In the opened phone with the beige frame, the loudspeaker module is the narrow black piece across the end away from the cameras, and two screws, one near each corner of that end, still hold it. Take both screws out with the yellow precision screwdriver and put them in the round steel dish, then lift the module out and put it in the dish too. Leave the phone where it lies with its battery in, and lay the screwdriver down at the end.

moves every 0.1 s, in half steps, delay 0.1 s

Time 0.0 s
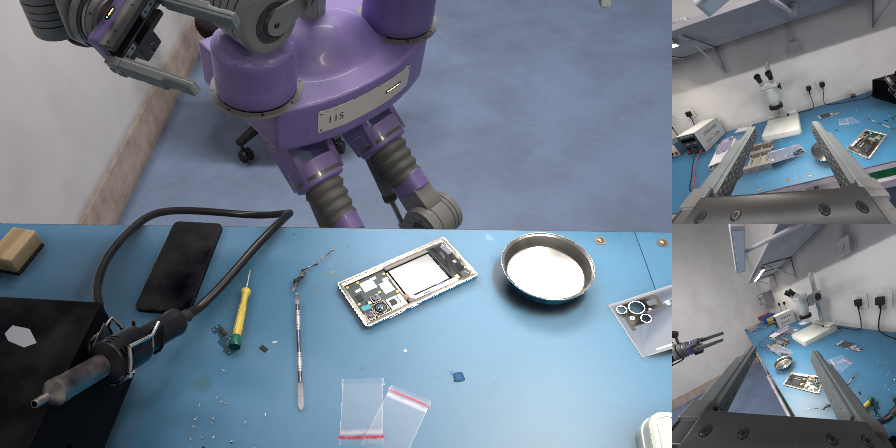C545 R462580399587507451453542423080e475522480 L586582420488507401403519513080e529521536

hold
R501504496499500504500 L496502499500502500500
R502510488496502513492 L491504495500504500495
R502524471492504530500 L484510488502510500500
R503538453487504549486 L475516480504516499494
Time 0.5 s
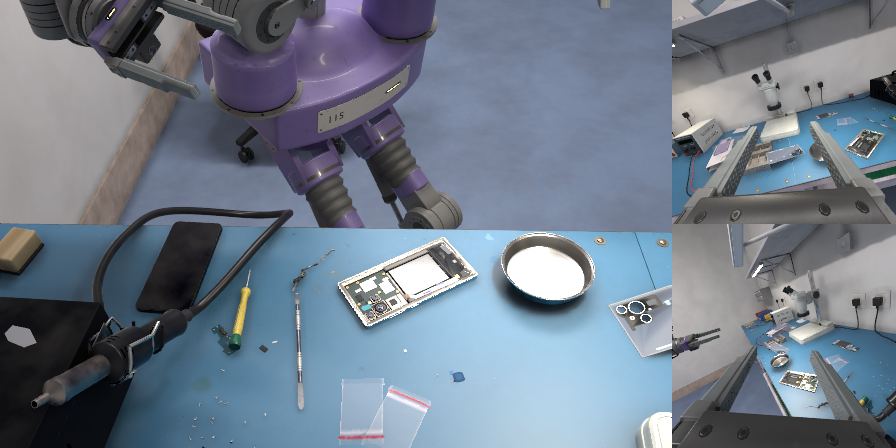C545 R462582397586512450449538422072e475523480 L584583420486507401403519515075e529521536

R505548441482496566500 L463524471506522497500
R504554435478488578493 L452530465506530497492
R502556437474480583500 L443534460508536499500
R501554443474472581494 L439536459510538498493
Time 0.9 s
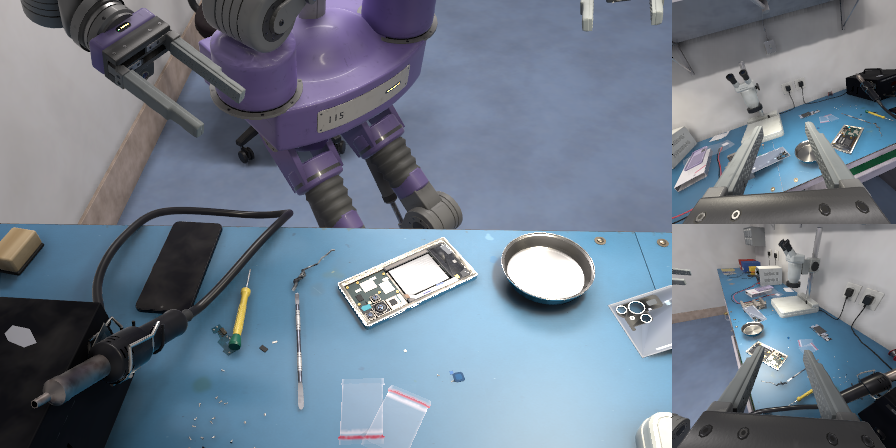C545 R463592385574545450445498417057e478523486 L576588413468511406408519533061e536522531

R499550452474466579500 L437538459510538498500
R498546460471460577496 L437538459510540498494
R497544468471456575500 L439538461510540496500
R494540475473454573496 L441538461512540496493
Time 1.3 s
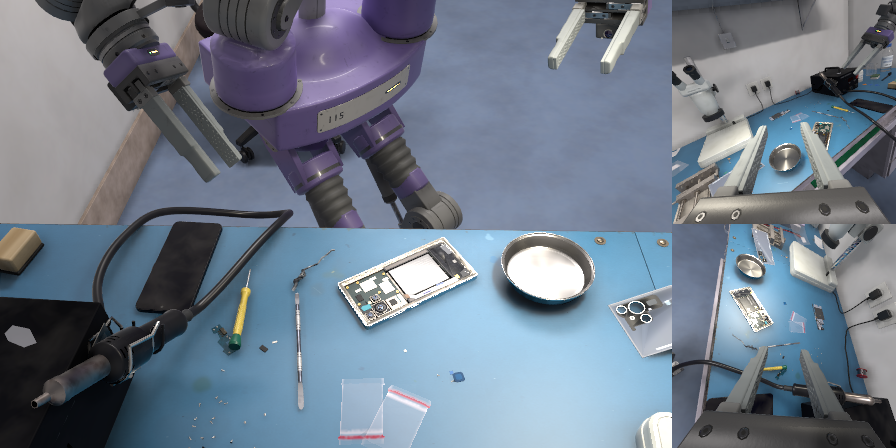C545 R463603375552572455482457411047e475523488 L562596404443518420421517559048e545525520

R493538479473452571500 L442536462512538498500
R491536483472450569496 L444536464512538498494
R492534489472448567500 L446534466512538498500
R493534495474446567496 L446534466510536498494
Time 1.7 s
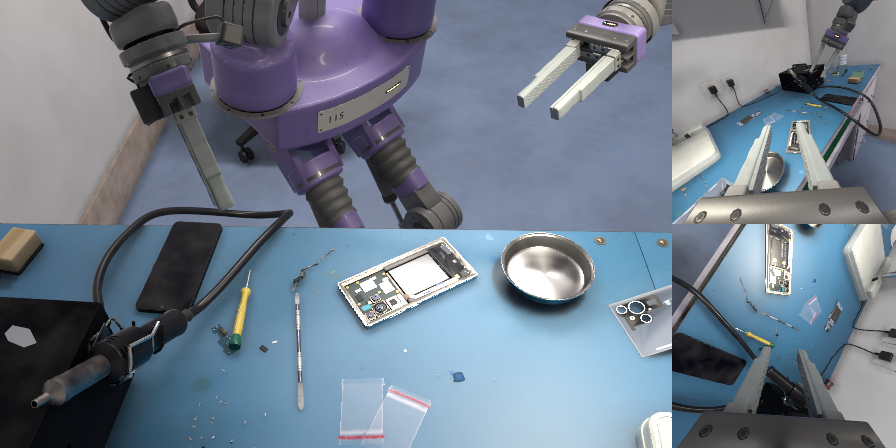C545 R461611370527584453539446426039e473522491 L550604396423525441442512580035e552532507

R491534497476444566500 L448532467510534496500
R491534497476444566495 L451532469512534496495
R493544497476444566500 L455530471512532496500
R494558499476446566500 L460528474510530498497
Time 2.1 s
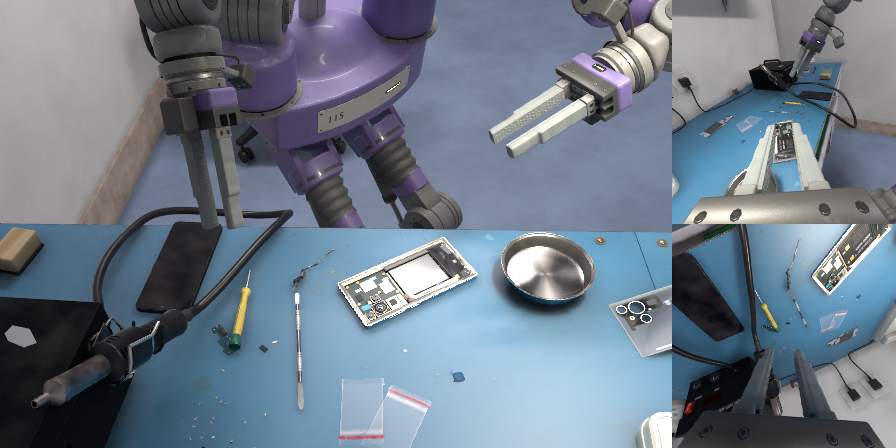C545 R460619370507583444586467462030e471522495 L539611389412531464465506593024e555541493

R496572501478454556500 L466522477508524499500
R498584502486468539500 L473518482508520497500
R498576502493482521500 L480514487506514497500
R498554502 L487508492502508500500
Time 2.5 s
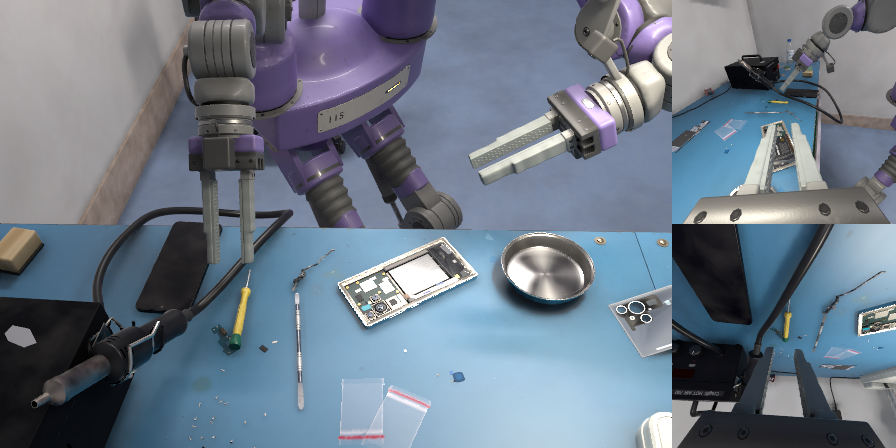C545 R459635370496575433600498493030e468521486 L532616385408534482481501598021e555550483

R499528504 L495504497500504500500
hold
L500500500
R500500500
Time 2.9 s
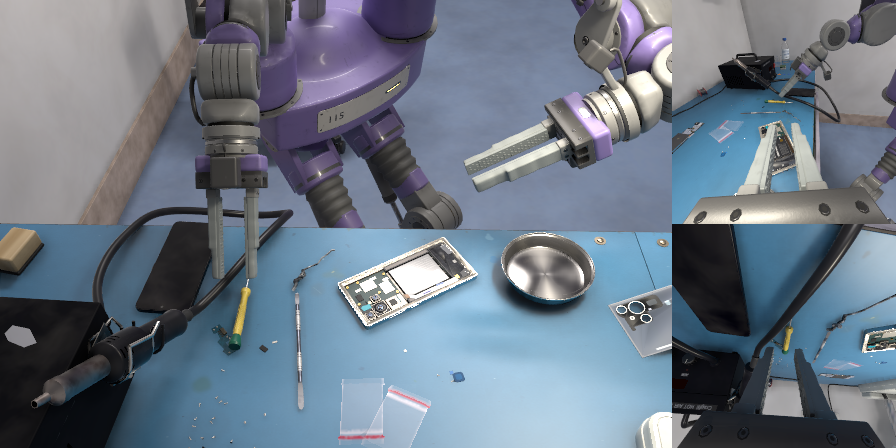C545 R459640370496574433600500494030e468522476 L531617384407534485484500599021e555552481

hold
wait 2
R503512493500500500496
R504524489500500500492
R504532485
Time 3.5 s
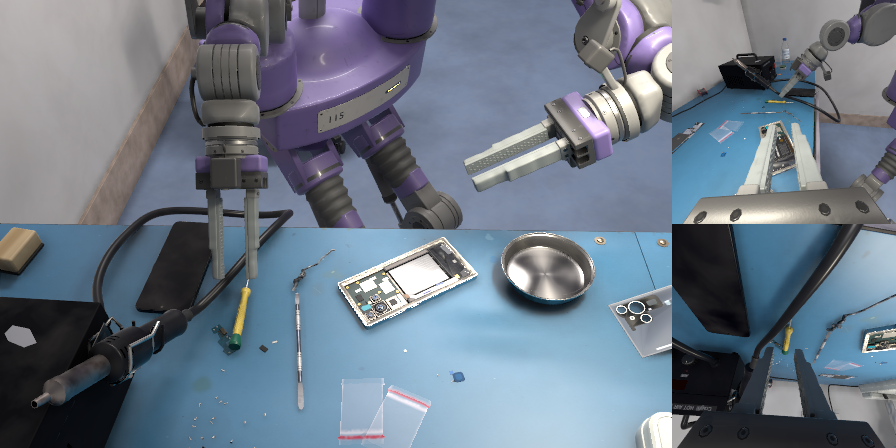C545 R459641370496574433600500494030e468522475 L531616384407534485484500599021e555552481

R504534485
R504528487
R503522491
hold
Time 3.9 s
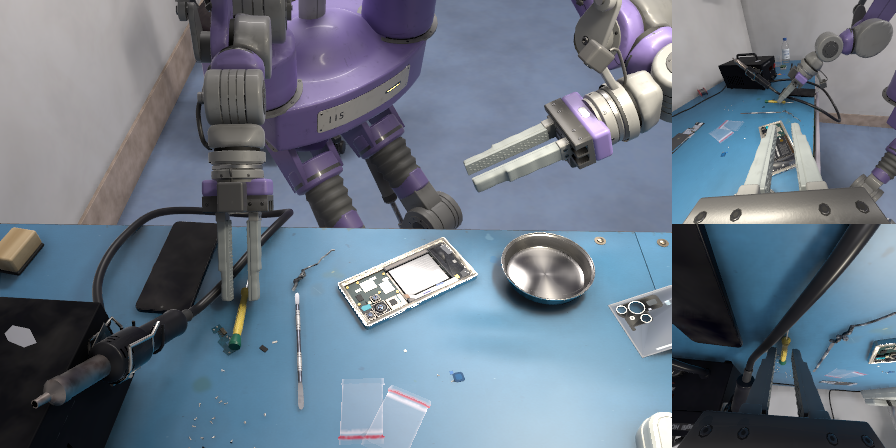C545 R460648367496574433600500494022e469525461 L531616384407534485484500599021e555552481

hold
hold
R498502500500500500478
hold
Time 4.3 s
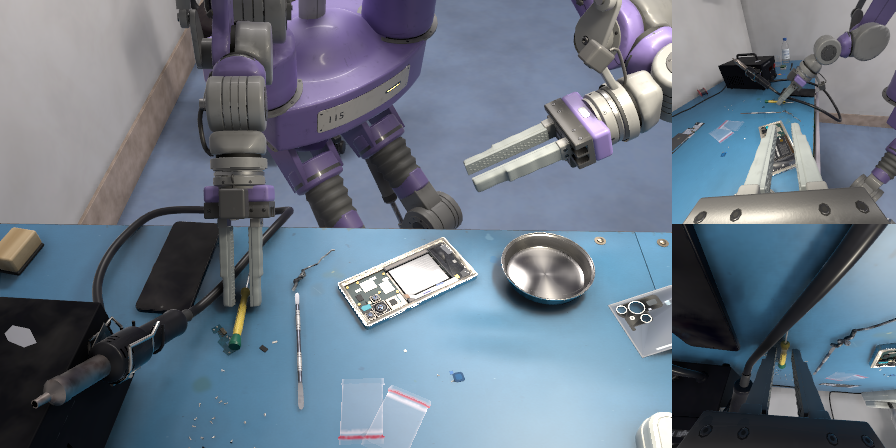C545 R460649366496574433600500494022e469525461 L531616384407534485484500599021e555552481

R500500500
hold
hold
hold
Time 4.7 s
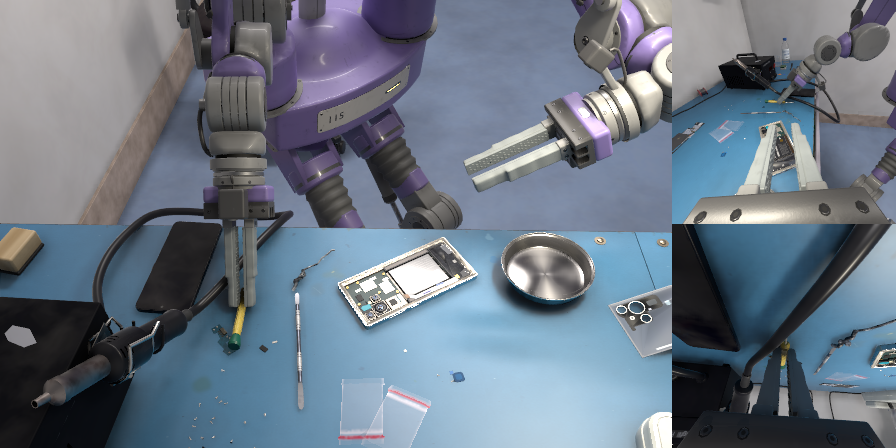C545 R460649366496574433600500494008e469525461 L531616384407534485484500599021e555552481

hold
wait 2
R500488500 L498500500506498501500
R502474500 L498500498512496502500
R508452501 L496500499521492503500
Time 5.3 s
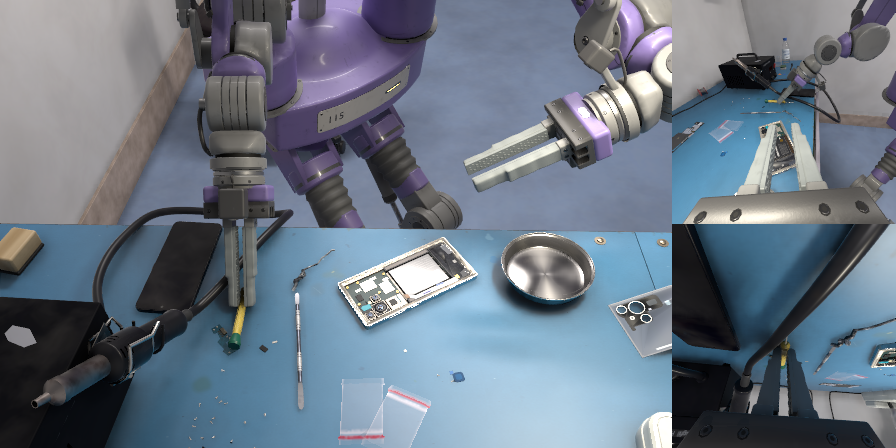C545 R460648366496574433600500494008e468525462 L531617384407534485484499599021e555552481

R518436499498498498500 L496500499531488505500
R542430500493496495500 L494500499542484508500
R569436499489494492500 L491502497552482508500
R593448500486492488500 L491502497558480507500
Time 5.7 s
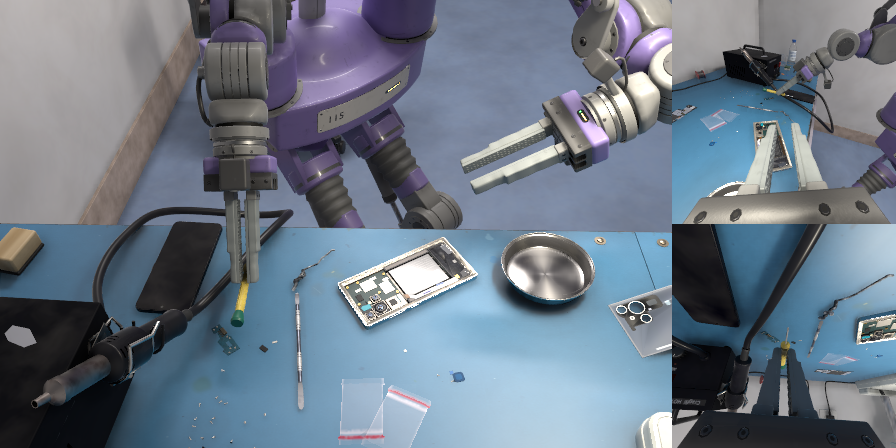C545 R464636366498574432600498495008e468522479 L530617383407534485476476594021e555552481

R609460499485490484500 L491502497560478509500
R617466498487488480500 L491502497560476509500
R619468500486488478500 L489504496560476509500
R619468500486488478500 L489502496560478509500
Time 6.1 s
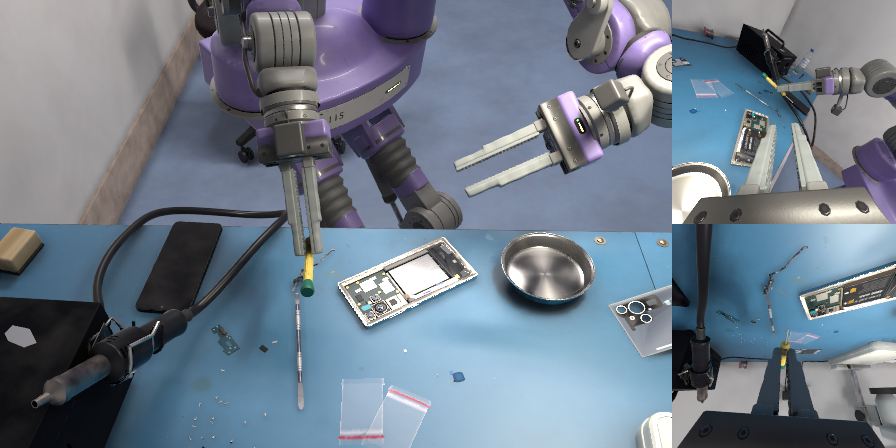C545 R486626366510566426599488502008e465521488 L528617383407534485466438570021e554552480

R615468500488488478500 L491502497556480510500
R605470500490490477500 L494502499548482509500
R589476500493490481500 L496502499537486506500
R563484502496492486500 L496500499525490504500
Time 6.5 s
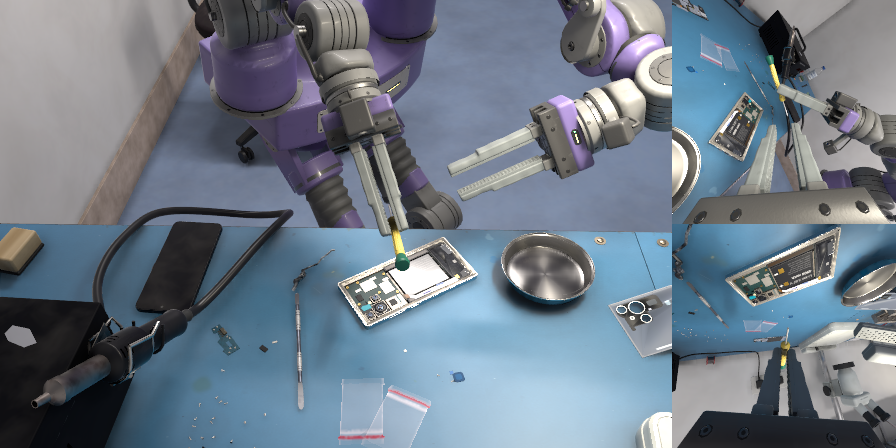C545 R510619366525557422596473511008e462521486 L526618382407534485463414534021e553553480

R537490502498496490500 L498500498514494502500
R516494502499498494500 L498500500508498501500
R506498499
L500500500500500500500
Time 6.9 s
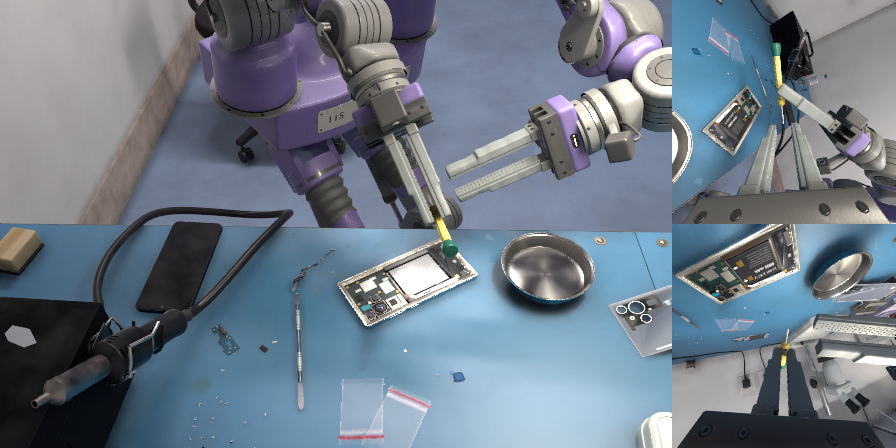C545 R520617367532553422593466515008e462521484 L526618382407534485463409520021e553553480

hold
L500500500
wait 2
L492504499500500500497
L484506498498500500496
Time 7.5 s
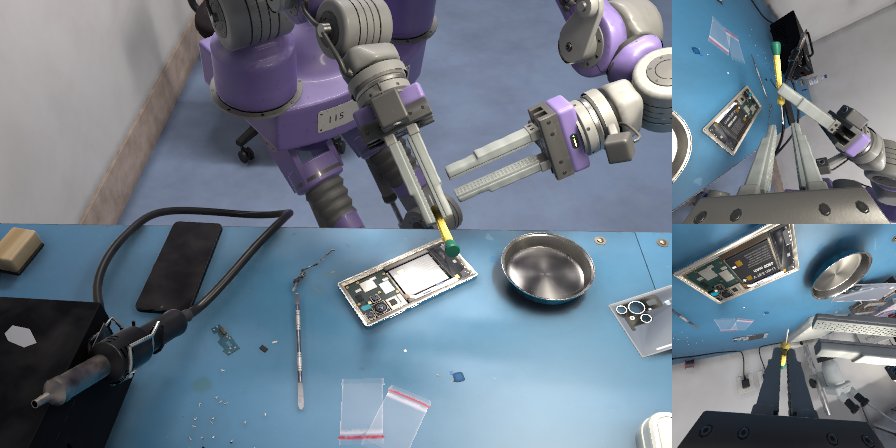C545 R520617366533553422593466515008e462521484 L525618382407534485463409520021e553553480

L473512496
L469514493498500498500
L473514494
L479510497498502498500
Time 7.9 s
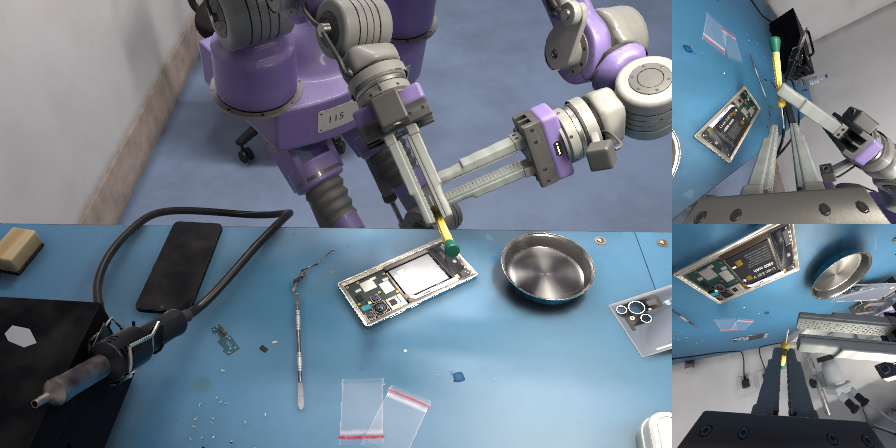C545 R520617366533553422593466515008e462521484 L520620381407534485463410521017e552553479

hold
hold
L500500500
hold
L500500500500500500483
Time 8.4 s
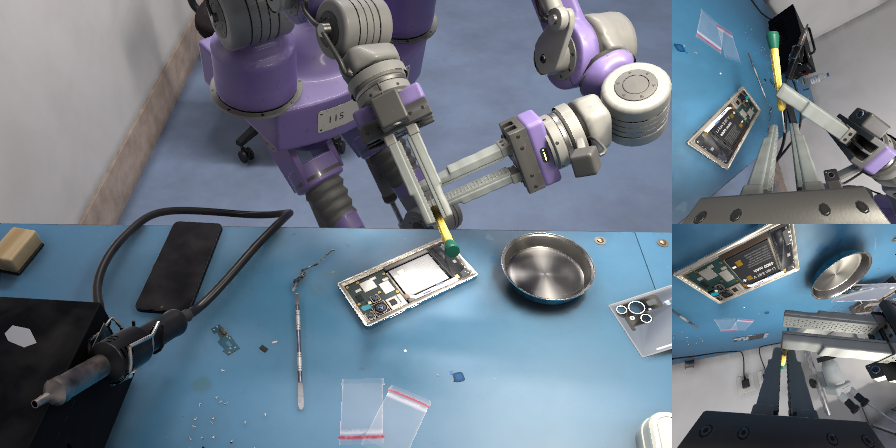C545 R520617366533553422593466515008e462521484 L518621381407535485463410523017e551553478

hold
hold
hold
hold
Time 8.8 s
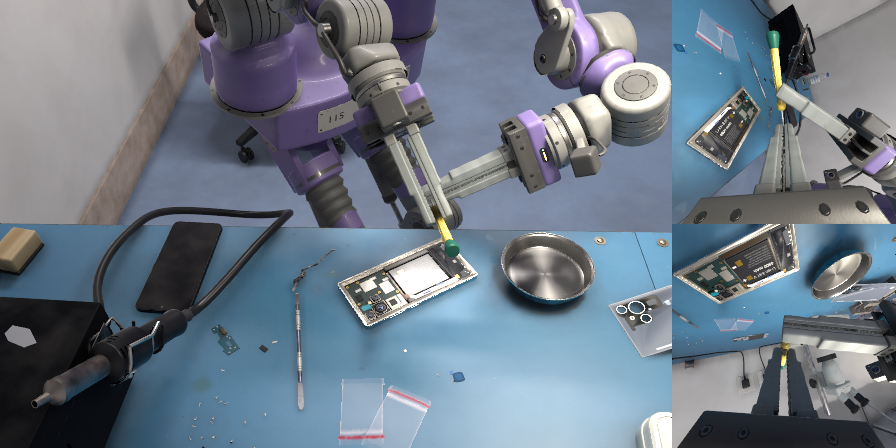C545 R520617366533553422593466515008e462521484 L518621381407535485463410523001e551553478

hold
hold
hold
R500500500500500500528
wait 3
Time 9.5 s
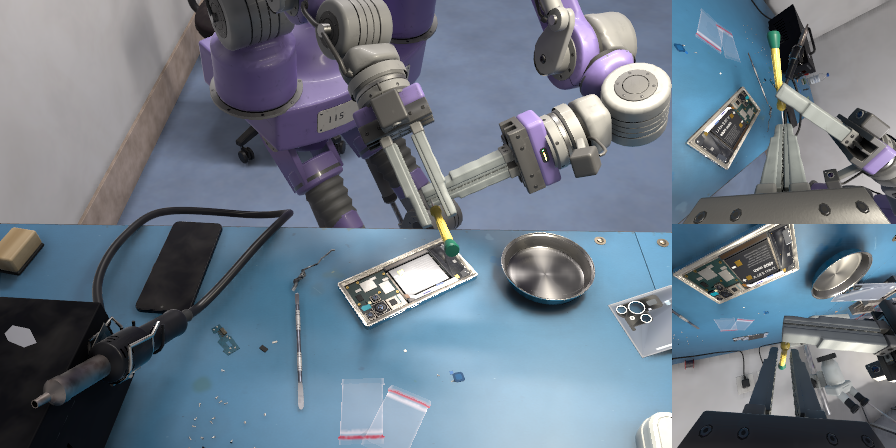C545 R520617366533553422593465515025e462521484 L518621381407535485463410523001e551553478

hold
hold
R497498507 L500500500498500500500
R494492515502498502500 L500500500496500501500
R491488522506498501500 L500500500492502499500
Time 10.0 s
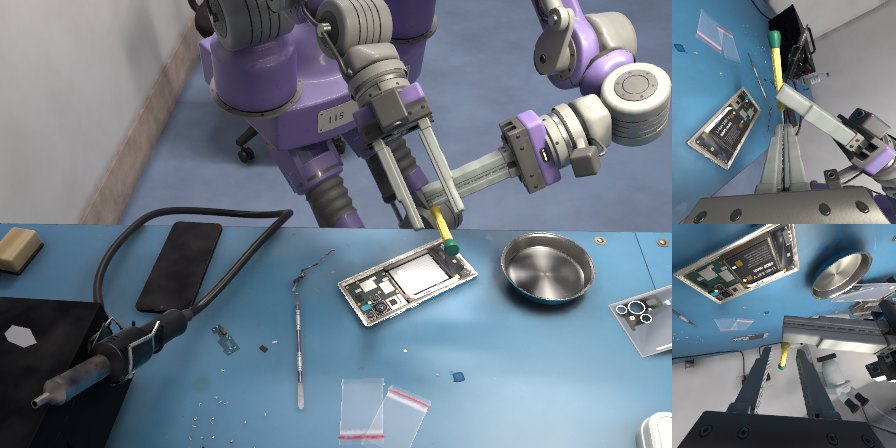C545 R520617367533553422593465515036e462521485 L518621381407535485463410523001e551553478

R491488522508498501500 L500498500490504498500
R493490519510496502500 L500498500486506498500
R495492519515494504500 L500500500481508497500
R495492517517494503500 L500500500479508497500
